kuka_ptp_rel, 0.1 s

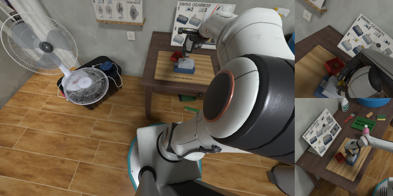R joints 26 -10 117 -1 42 -25, 539 -184 862, 1 1 -100, 95 -30 1, 8, tips 22 51 176, 34 80 178, 9 80 178, -14 61 79, -31 60 72. Torso joints 257. Camera 7 145 1307, 50 -8 -86, -15 -99 0

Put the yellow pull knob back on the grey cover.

PTP_REL {A1 0.18, A2 0.17, A3 0.05, A4 0.52, A5 -0.04, A6 -0.39}
GRIP(0.0)
